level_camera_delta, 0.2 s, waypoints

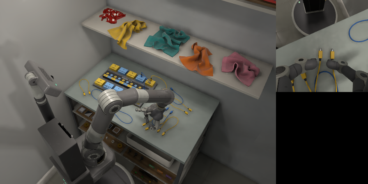R 78 1332 911, -33 94 -8, -46 -9 88, 20, tips 0 -23 158, 30 125 157, 0 20 160, -30 125 157. Base. Camera 1381, 0 74 67, 100 0 0

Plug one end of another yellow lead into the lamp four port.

R501502499500500499499t500500500i500500501m500500500r500500500 B500500500
